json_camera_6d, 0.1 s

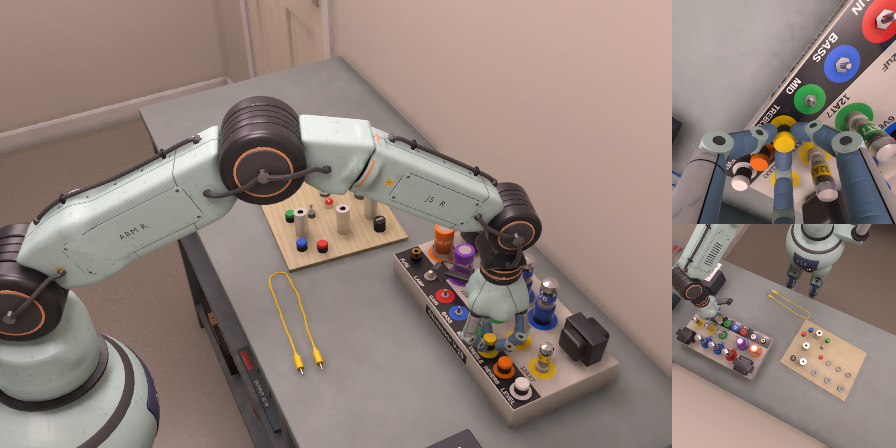R 244 183 1104, 5 76 65, 84 -38 39, 16, tips 0 -16 146, 15 7 146, -14 7 146. Base. Camera 951, -4 -75 -66
{"arm": {"position": [0.244, 0.183, 1.104], "rotation": [-0.537, -0.527, 0.659, 0.842, -0.377, 0.385], "gripper": 0.016, "thumb": [0.000, -0.016, 0.146], "index": [0.015, 0.007, 0.146], "middle": [-0.014, 0.007, 0.146]}, "base": [0.000, 0.000, 0.000]}

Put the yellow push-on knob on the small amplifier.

{"arm": {"position": [0.245, 0.189, 1.110], "rotation": [-0.537, -0.530, 0.656, 0.842, -0.379, 0.383], "gripper": 0.001, "thumb": [0.000, -0.009, 0.143], "index": [0.006, 0.002, 0.142], "middle": [-0.005, 0.003, 0.142]}, "base": [0.000, 0.000, 0.000]}
